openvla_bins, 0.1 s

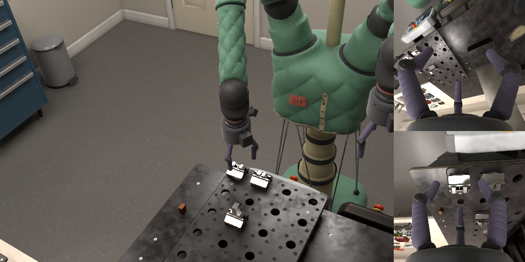R 123 80 1338, 10 74 67, 99 -5 -10, 80. L 409 34 1000, 10 74 66, 85 28 -45, 102. Camera 1024, -10 -74 -66

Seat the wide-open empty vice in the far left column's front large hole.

128 128 128 128 128 128 200 128 128 128 128 128 128 255
